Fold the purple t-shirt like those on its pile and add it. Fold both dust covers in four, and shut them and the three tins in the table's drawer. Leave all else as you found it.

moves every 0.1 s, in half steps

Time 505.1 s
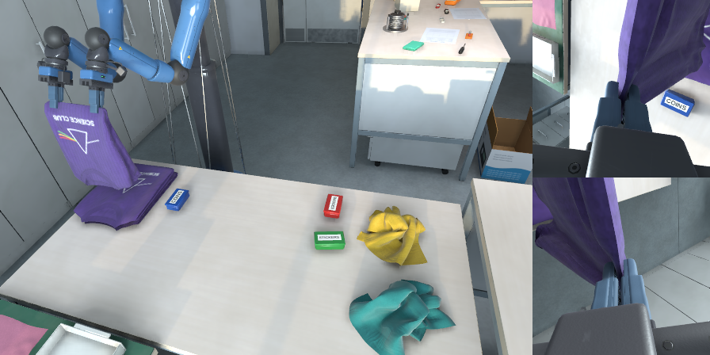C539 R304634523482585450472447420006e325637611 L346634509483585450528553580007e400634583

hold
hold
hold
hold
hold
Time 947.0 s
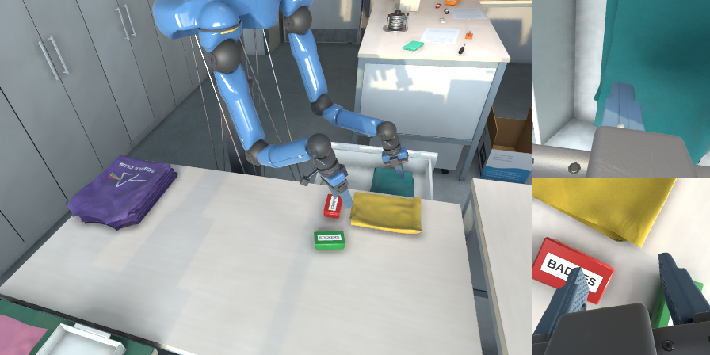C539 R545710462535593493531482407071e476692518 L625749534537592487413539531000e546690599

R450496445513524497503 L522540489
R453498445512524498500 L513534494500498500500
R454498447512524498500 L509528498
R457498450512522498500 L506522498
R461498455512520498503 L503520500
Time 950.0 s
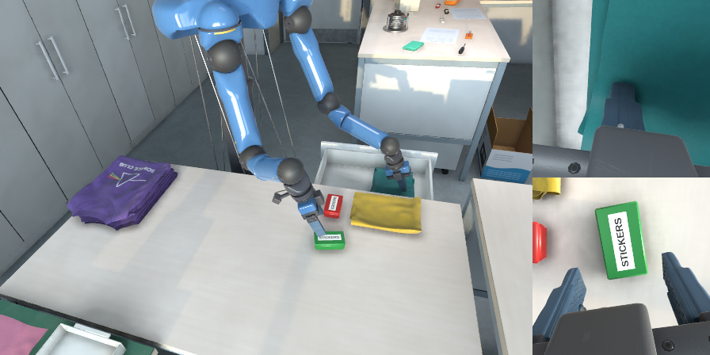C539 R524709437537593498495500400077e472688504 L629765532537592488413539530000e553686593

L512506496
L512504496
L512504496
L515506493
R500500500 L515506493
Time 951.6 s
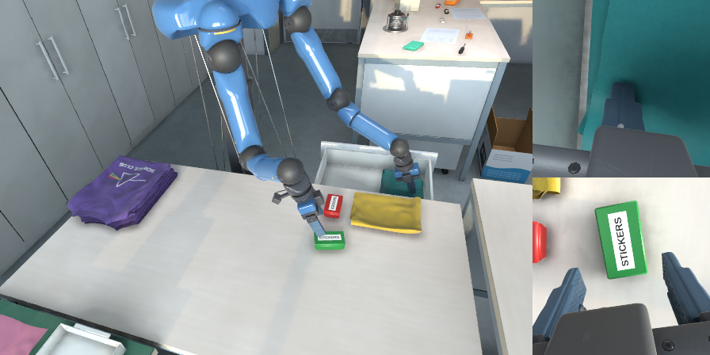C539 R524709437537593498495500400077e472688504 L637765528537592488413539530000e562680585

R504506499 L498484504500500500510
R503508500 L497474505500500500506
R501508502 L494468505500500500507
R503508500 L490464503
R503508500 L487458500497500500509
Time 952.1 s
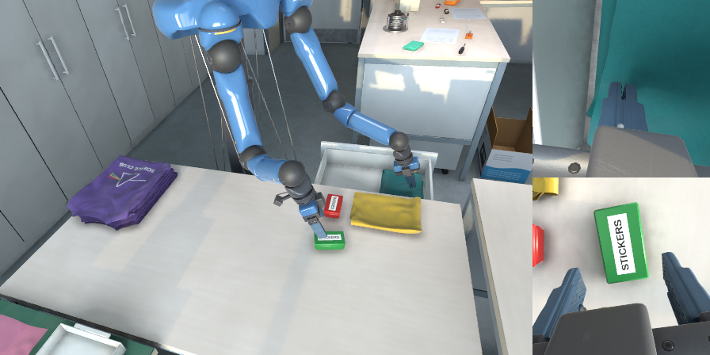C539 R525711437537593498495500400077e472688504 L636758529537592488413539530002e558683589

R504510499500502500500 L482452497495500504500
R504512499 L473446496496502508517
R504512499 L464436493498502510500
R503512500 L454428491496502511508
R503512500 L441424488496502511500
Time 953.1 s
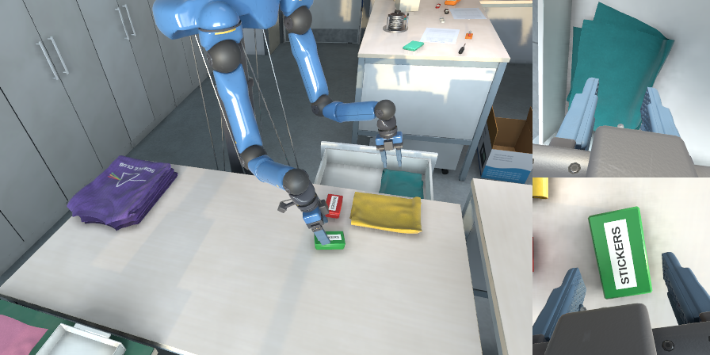C539 R528719437537593498494500400077e472689506 L605722522519596478408525530049e546689595

R507514499500502500500 L426472473494502512500
R506512501 L425474468496502514505
R504514499 L426476463496500514500
R504514499 L425478458494500512505
R506512501 L425480455494502512500
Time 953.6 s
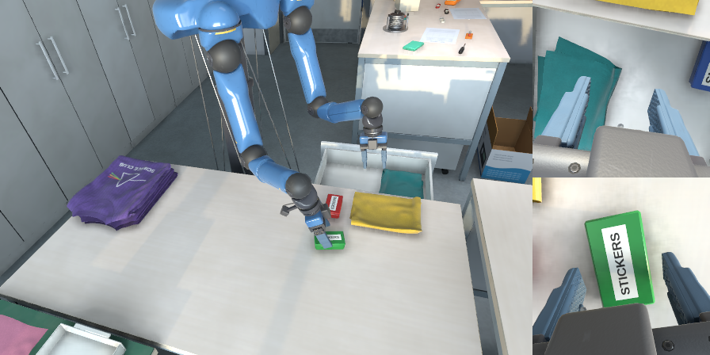C539 R530722437537593498493500400077e472689506 L586716513509596474406517530059e542689592

R506512501 L425480453494502512504
R504512499 L425484453494502512500
R504512499500500500497 L425486450496502511504
R504512499 L428488450495500509500
R504510499 L430488449495500509504
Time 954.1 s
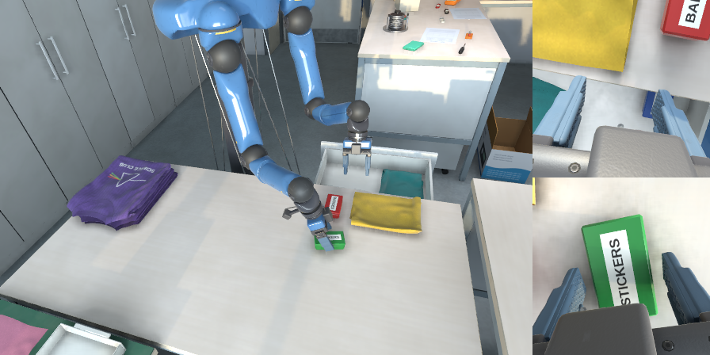C539 R531726436537593498493501400075e473689506 L564711498498595469405508531071e539688586

R504510499 L434490451496502511500
R504510502 L438494452495502509503
R504508502 L442496454496500508500
R503508500 L447496461496500508500
R503506500 L454496463495500507500
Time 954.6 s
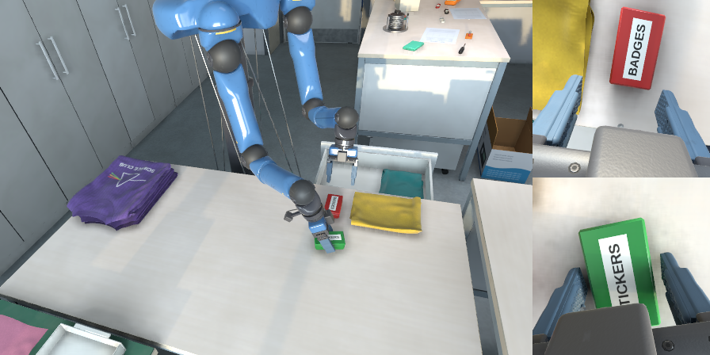C539 R532729436537593498493500400074e473689507 L549710487490593466405502531074e535685579

R503504500 L461498468497502505500
L478498482
L492498496500500500503
hold
L501500502
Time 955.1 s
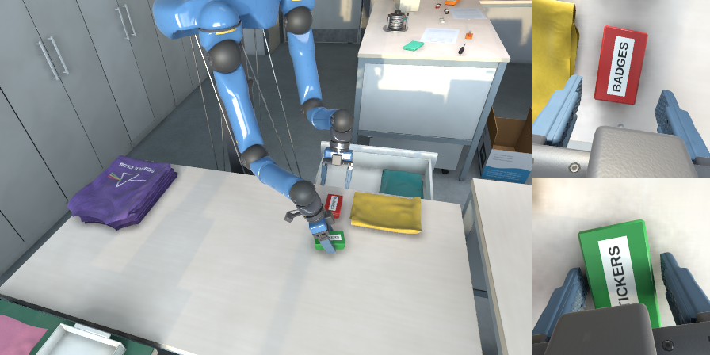C539 R533730436537593498493500400074e473689507 L543710482488593465405500532074e534683576

hold
hold
hold
hold
R500500500500500500494 L499506498
L499514496
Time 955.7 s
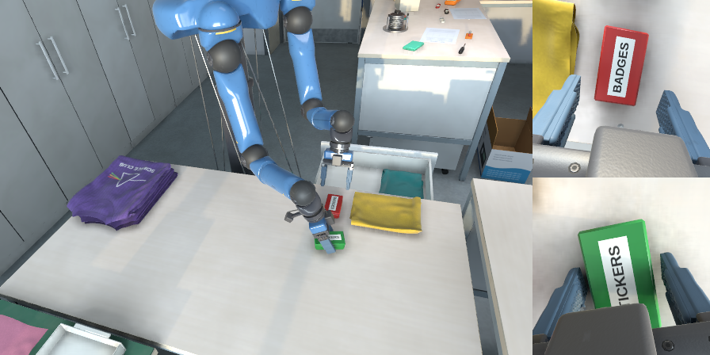C539 R533730436537593498493500400074e473689507 L543711482488593465405500532077e534683576

L498520494498500501497
L496524493
R500500500500500500494 L496528493
L498528491
R498498501500500500494 L497528490
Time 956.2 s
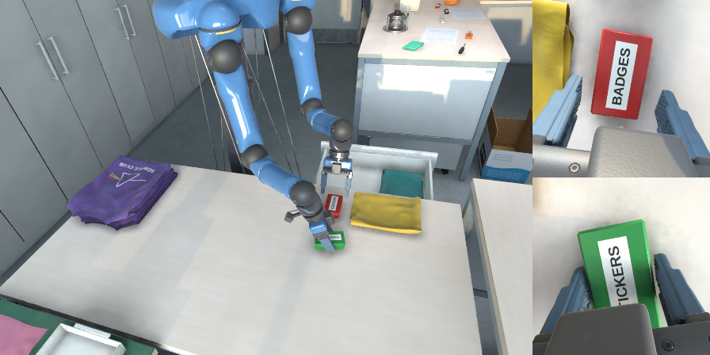C539 R533730436537593498493501400060e473689507 L543718480488593464405500532074e533684576

L497530490
R498502501500500500494 L497530490
R500502500 L496528488500500500497
R500502500500500500494 L494526489
L496526493
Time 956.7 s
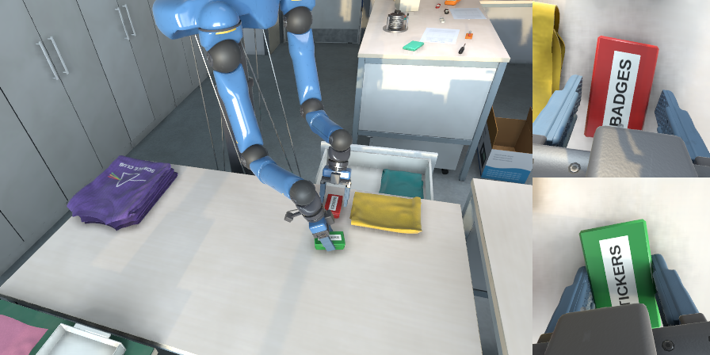C539 R533729436537593498493500400057e473689507 L541727477488593464405500532074e533683575

L496522493
L498516494
L499508496
hold
hold
hold
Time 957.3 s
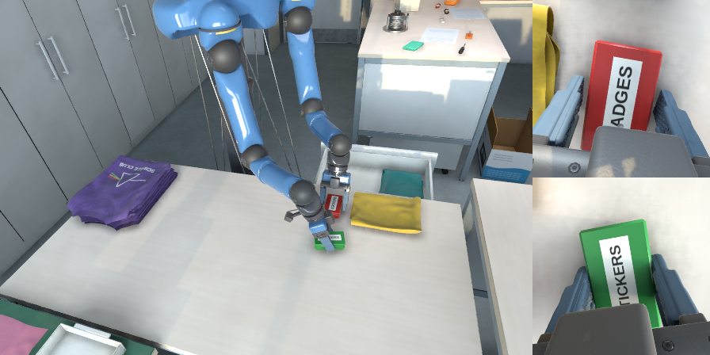C539 R533729436537593498493500400057e473689507 L541730475488593464405500532071e533683575

hold
hold
L500500500500500500494
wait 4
L500498500500500500494
hold
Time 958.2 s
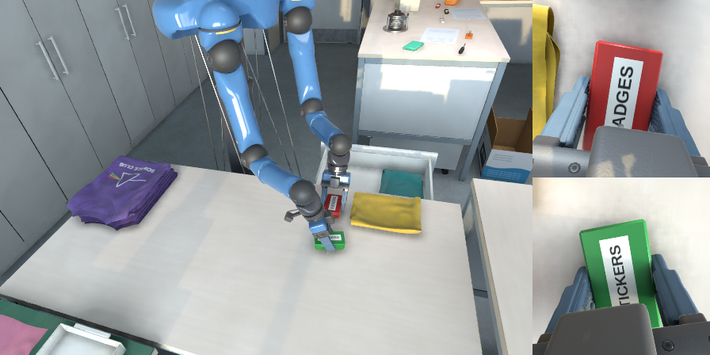C539 R533729436537593498493500400057e473689507 L541729475488593464405500532060e533683575

L500502500500500500494
L500502500
L500502500500500500494
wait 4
R501496502 L501490502
R501488502 L504478505
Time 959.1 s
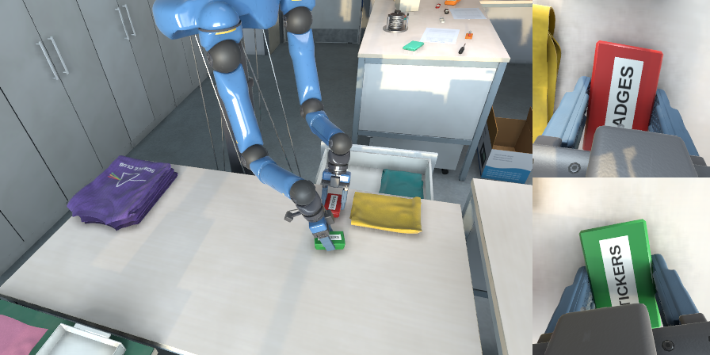C539 R533729437537593498493500400057e473689507 L541728476487593464405499532058e533683575

R503478500 L507468505500500497500
R503474500 L506464508
R501474502 L508468509
R501474502 L512474511500502500500
R503476500499500498500 L515480516
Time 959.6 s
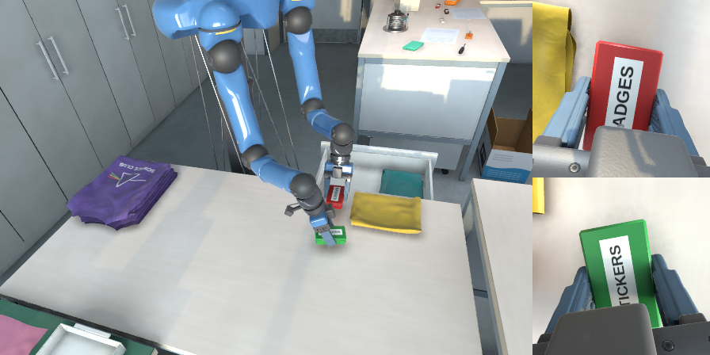C539 R533722437537593498493500400057e474688506 L544720478488593464405501533058e534683575

R503482503 L521486522
R503488503500504500500 L528490528
R504492502500508500500 L535490533
R504496502500510500500 L544490541
R503498503500512500500 L551492546
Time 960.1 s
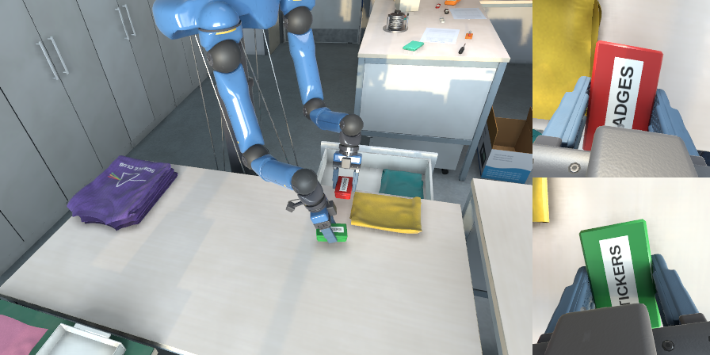C539 R534720437537593495487500401057e474688506 L554717488488593464405500532058e536685581

R504498505500514500500 L556492550
R505496506500514500500 L561494553
R505496509500516500500 L563494552
R505498509499516498500 L562496550
R505498509499514498500 L559496544
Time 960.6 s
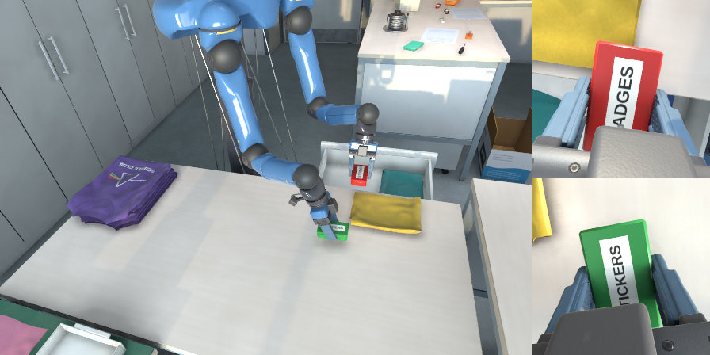C539 R536720439536593489473500404057e474690509 L571716502488593464405500533058e541688588

R504498512500516500500 L557500538
R507498515500516500500 L559512534
R507498515500516500500 L561526533
R507498515500516500500 L557538528
R507498518500516500500 L549546525
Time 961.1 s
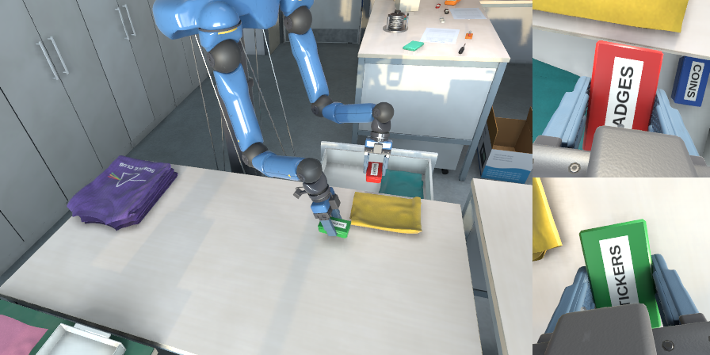C539 R538720443534593484458500409057e473691513 L587723510488593465405500533058e546688592

R508498519500516500500 L531550516
R508498519500514500500 L516550507
R506498521500514500500 L508554501
R508498522500516500500 L503558497
R508498522500516500500 L501558494
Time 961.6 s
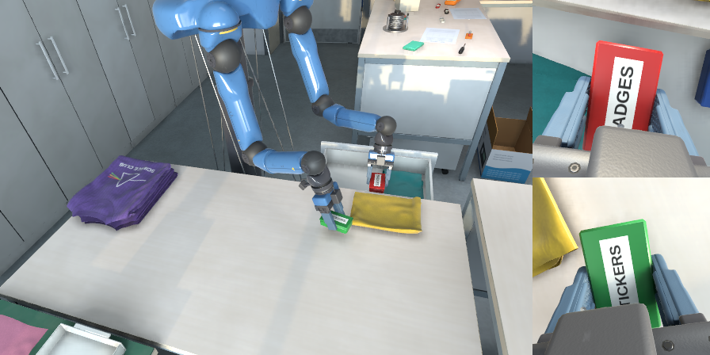C539 R540720448531593479445499417057e473692518 L591738511488593465405500533058e547689594

R508498522500514500500 L502554493
R509498524500514500500 L502548493
R509498524500514500500 L499542493
R507498525500512500500 L497538490
R507498525502512499500 L496534488
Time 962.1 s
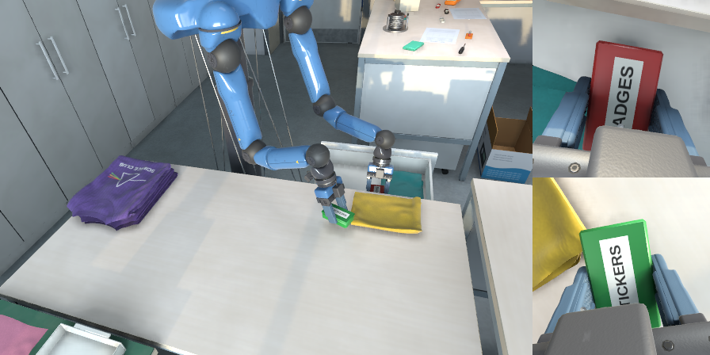C539 R542720455528593475434500425057e472693522 L591752509488593465405500533058e548688592

R506500523502512499500 L494528487
R508500522500512500500 L496526485
R508498522500510500500 L496524485
R506498521500510500500 L494520487
R506498521500510500500 L494516487
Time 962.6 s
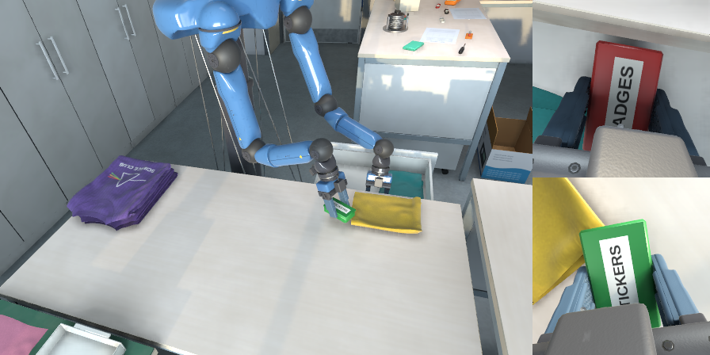C539 R544720461525593472426500432057e472694524 L589759505488593465405500533058e549686588

R505498519500508500500 L493514488
R505498516500508500500 L493512488
R504500515500506500500 L496508488
R502500509500504500500 L498504494
R500498503
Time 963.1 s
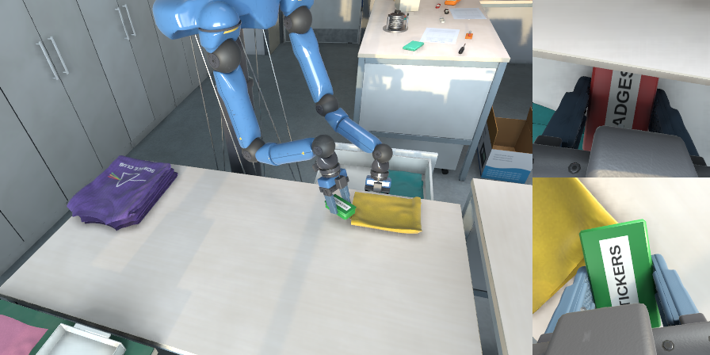C539 R546720464523593471422500437057e472694526 L588762502488593465405500533058e550684585

L500498500
hold
hold
L500502500
L500504500
L500506500
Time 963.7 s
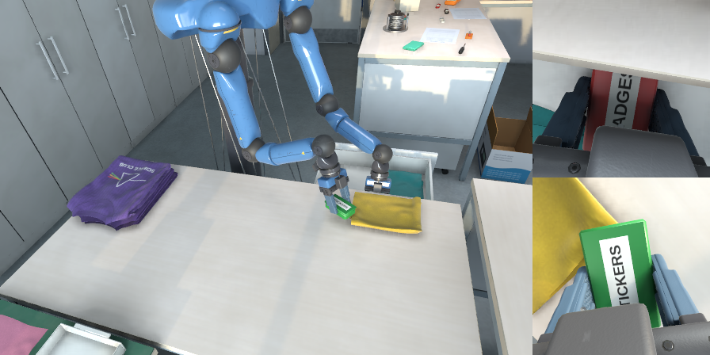C539 R546720464523593471422500437057e472694526 L588762502488593465405500532058e550684585

L498506501
L498504501
L500504500
L500504500
L500506500
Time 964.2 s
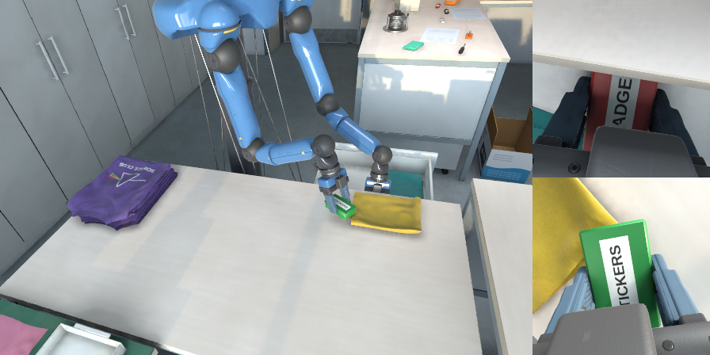C539 R545720464524593471422500437057e472694526 L588763502488593464405500533058e551684584

L500498500
hold
L500500500
hold
hold
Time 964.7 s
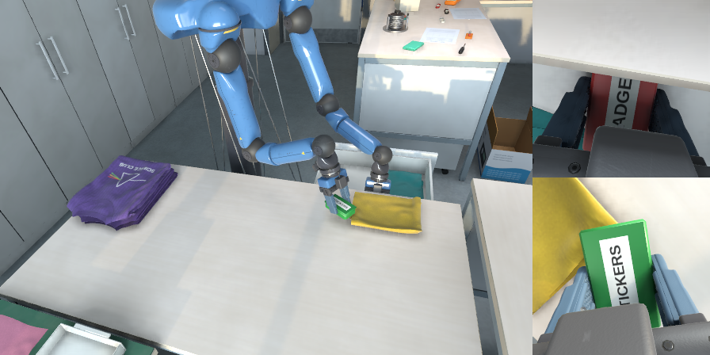C539 R546720464523593471422500437057e472694526 L588763502488593465405500533058e551684584

hold
hold
L500500500500500500514
hold
hold
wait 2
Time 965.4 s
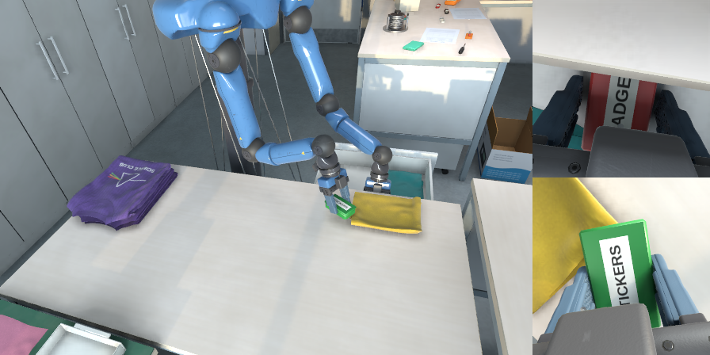C539 R546720464523593471422500437057e472694526 L588764502488593465405501533072e551684584

hold
L500490503
R498498501500502500500 L501480507
R500496503500504500500 L502474509
R501496504 L502472512
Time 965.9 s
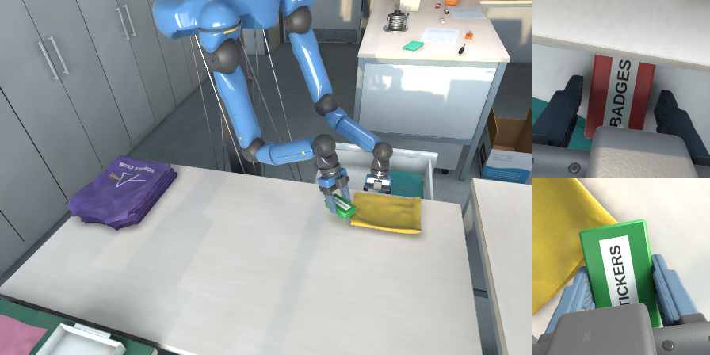C539 R546719465523593471421500438057e472694526 L588759503488593465405501533072e550685586

R504498505500504500500 L503468513
R502498506 L505464516501498502497
R504498507500504500500 L508458519
R503498510500504500500 L513450523
R504498512500506500500 L524442532504500499494
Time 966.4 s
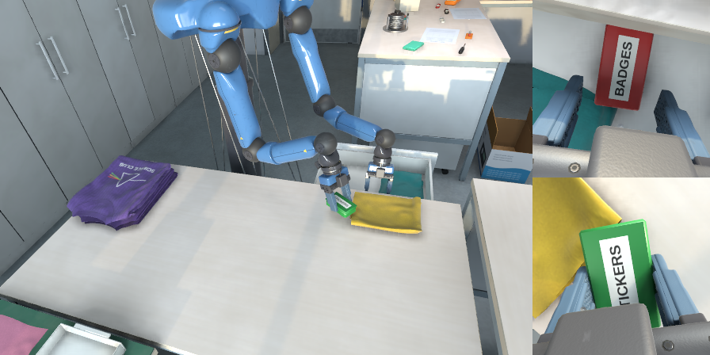C539 R546719467522593470419500441057e472694526 L591747509488593465405500532072e548687591

R507498515500508500500 L534434539506500498491
R511498522500514500500 L545426546504500499500
R513500528500520500500 L550428552504500499500
R519500539500524500500 L551438554506502498496
R521500548500524500500 L548450556508502494495
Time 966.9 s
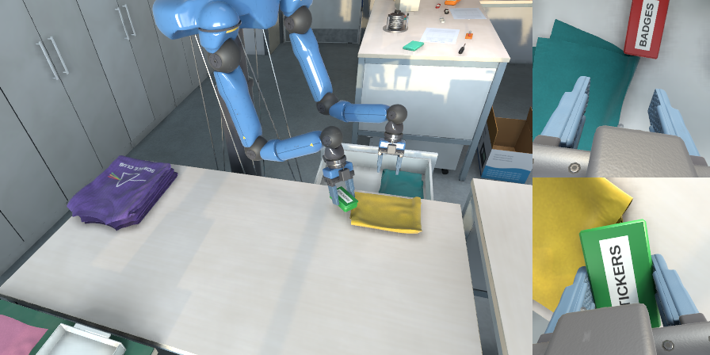C539 R550719475516593466410500456057e474694528 L604729522491595470405501532058e552687594

R525500552500524500500 L546460563508500488500
R524500555502526499500 L544468567507500484500
R524500555500528497500 L547472573508502481500
R524500555500528500500 L549472579508502481496
R527500555500528500500 L547474583509502480500
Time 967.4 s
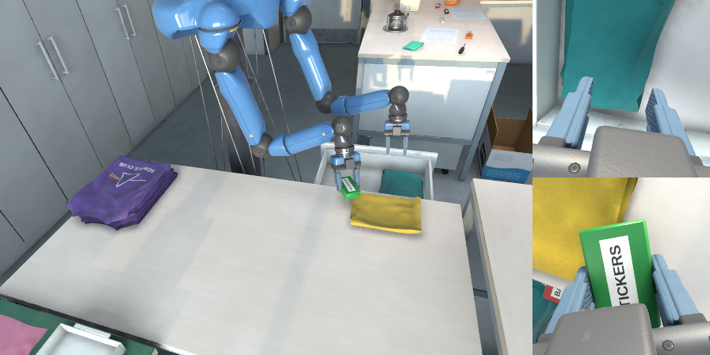C539 R557720490507593463402500481057e480693531 L617720543506597477407514533054e552689600

R530500556500530500500 L547478580509502480500
R528500557500532500500 L542482574509500480500
R527500558502530499500 L536484566508500478496
R527504558502526499500 L530486553508502478500
R525510559500524500500 L523490541508502481500
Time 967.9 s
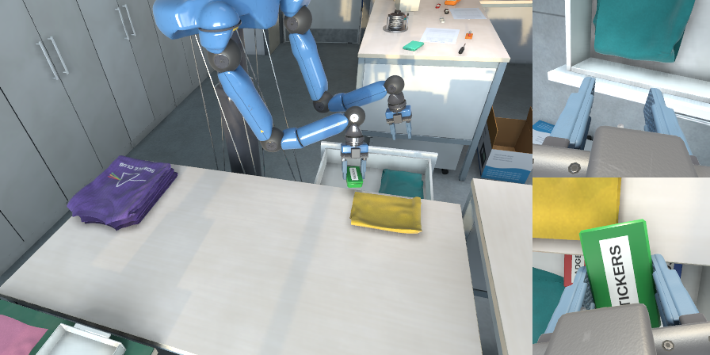C539 R565721506497593463400500509057e490690534 L628715561525595484412530537050e549691607

R527516561500522500500 L513492523506500485500
R527522558502518499500 L506498508504500489500
R518528544502518499500
R511532530500518500500
R506542513500512500500
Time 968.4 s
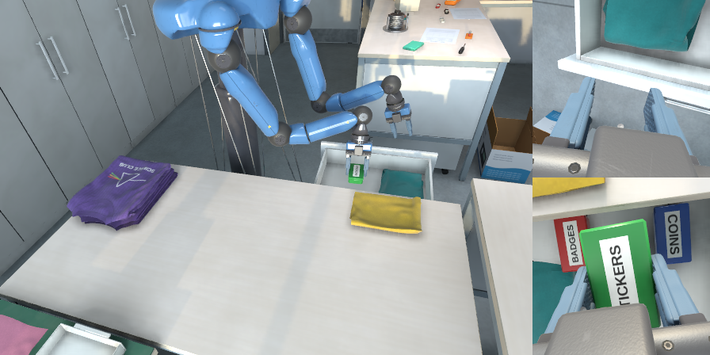C539 R571729518490593464404500527057e497686538 L629715563532594486414534537050e547692608

R503550503502506499500
R500558497502504499500
R499562496500504500500
R499558496500504500500
R501550494
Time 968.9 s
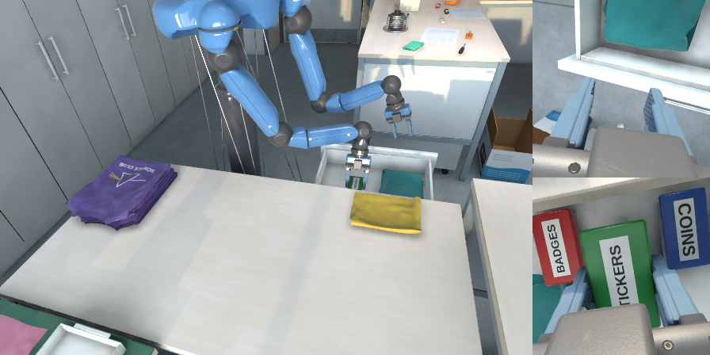C539 R571745517488593465405500531057e498686538 L629715563531594486414534537050e547692608

R499542493500502500500
R497536490 L498498501
R496532488
R496530488
R496526485
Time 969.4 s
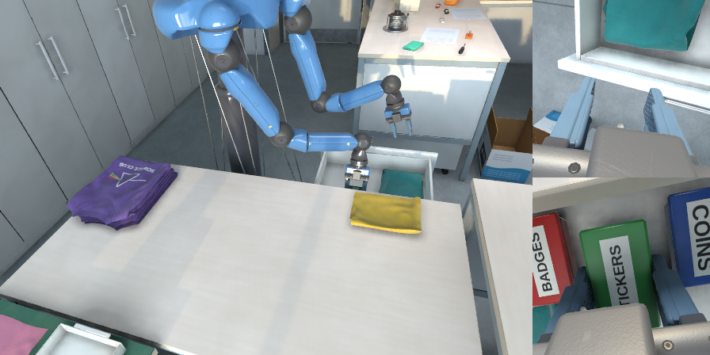C539 R570756514487593465405500532057e499685537 L629715563531594486414534537050e547692608

R495522484 L500500500
R494518487
R494516487
R494514487
R496510488
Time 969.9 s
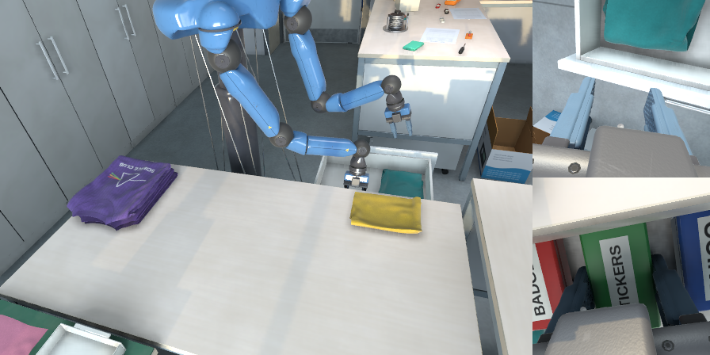C539 R568761510488593465405500532057e498686536 L629715563531594486414534537050e547692608

R498506494
hold
hold
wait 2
R500502500
R500506500
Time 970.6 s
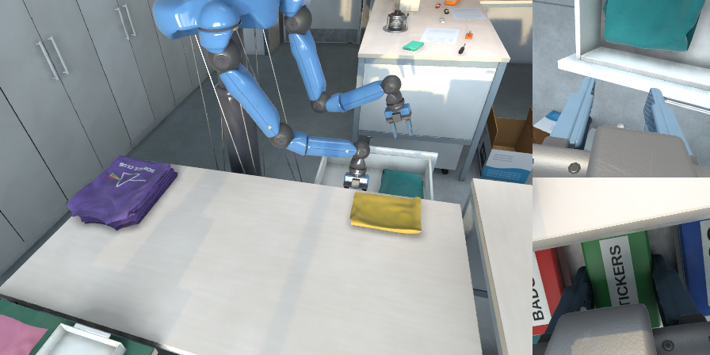C539 R568762510488593465405500532057e499685535 L629715563531594486414534537050e547692608

R500506500
R500504500
R500504500
R500504500
R500506500
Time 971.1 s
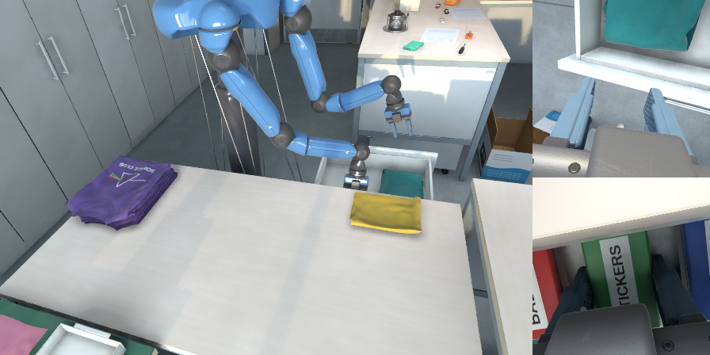C539 R568763509488593465405500532057e499685535 L629715563531594486414534537050e547692608

R498508501
R498498501
hold
hold
hold
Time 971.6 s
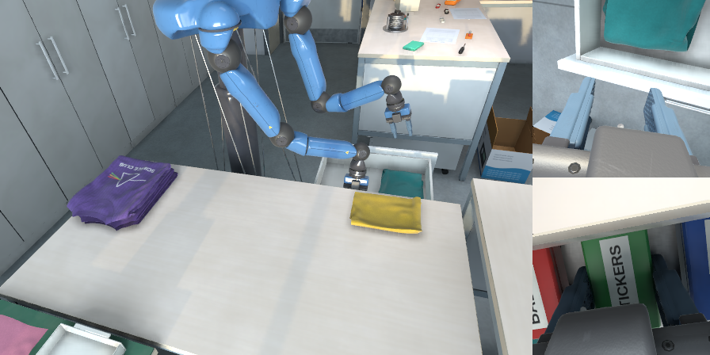C539 R568763510488593465405500532057e499685535 L629715563531594486414534537050e547692608

hold
hold
R500500500500500500510
R500500500500500500509
hold
hold
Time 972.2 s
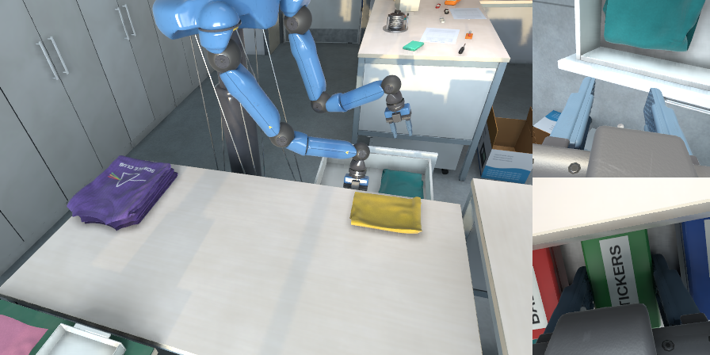C539 R568763510488593465405500532065e499685535 L629715563531594486414534537050e547692608

hold
hold
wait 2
R500496500 L500496500
R500484500e497486500 L500484500e500484500
R500468500e500468500 L500468500e500468500
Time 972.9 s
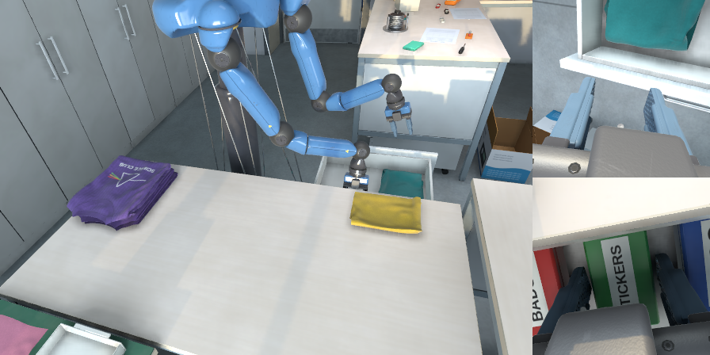C539 R568762510488593465405500532066e499684535 L629713563531594486414534537050e547691608

R500456500e497460500 L500454500e502458499
R497450500e496462501 L498450501e503458497
R500454500e497462500 L498454501e502460499
R500460500e500462500 L500460500e500462500
R500462500e500462500 L500462500e500462500
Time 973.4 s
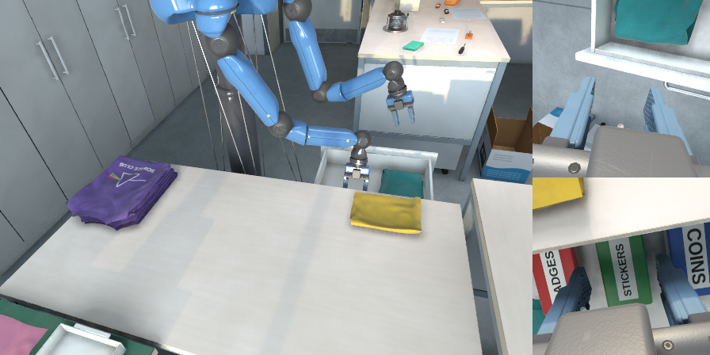C539 R568749510488593465405500532066e498673535 L629701563532594486414534537050e548680608

R500462500e500462500 L500464500e500462500
R500470500e503460500 L500470500e497462503
R498484501e504468499 L500482500e494472502
R500494500
hold
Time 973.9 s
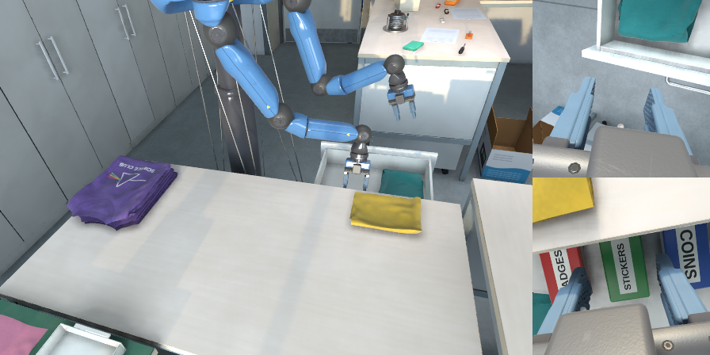C539 R568743510488593465405500532066e499665535 L629695563531594486414534537050e547672608

L500500500
hold
hold
R501488504500498500500
R502474509502494499500
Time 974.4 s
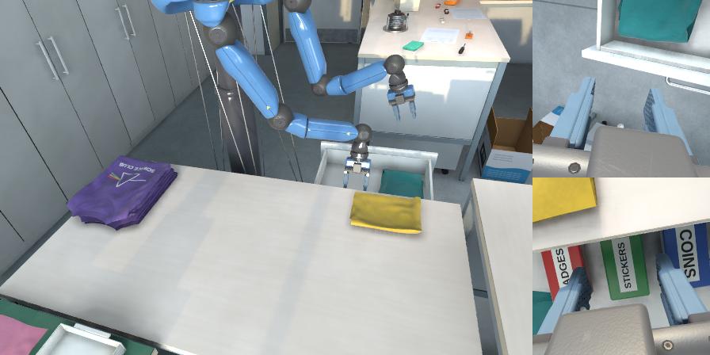C539 R568741510488593465405500531066e499665535 L629695563531594486414534537050e547672608

R503466510502490499500
R503462510500488500500
R505458509500488500500
R504456507502488499500
R502460506503484500500
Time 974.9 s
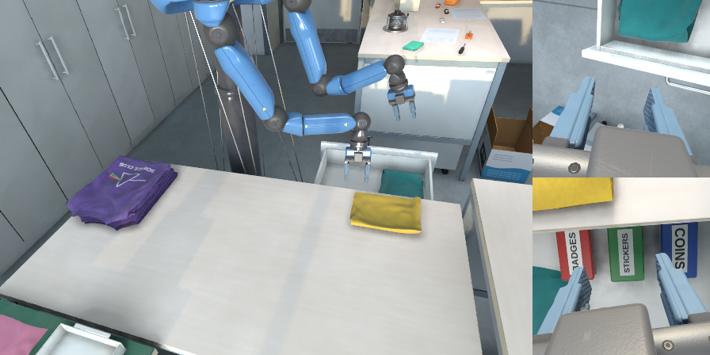C539 R569730513493593465402500519066e494668536 L629695563531594486414534537050e547672608

R501466502501482502500
R503468495500478500500
R501470489503472500500
R499470480503470500500
R499472470503468500500
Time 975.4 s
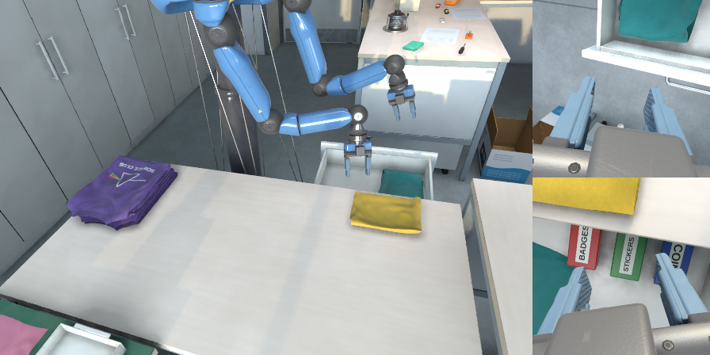C539 R570722510502594466400500494066e489670536 L629695563531594486414534537050e547672608

R497476464503466500500
R498476460503466500503
R499480457503466500500
R497486456501466502500
R499492457501464502500
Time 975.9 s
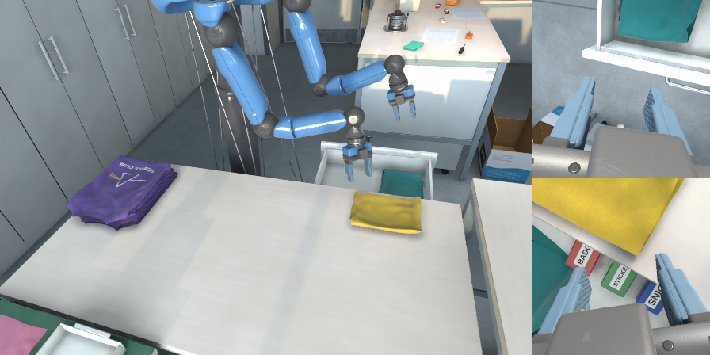C539 R569717498512595471408500461068e485671532 L629695563531594486414534537050e547672608

R500496459503464500500
R499500457503464503500
R499502454503464503500
R499504452503464503500
R499506452501464502500
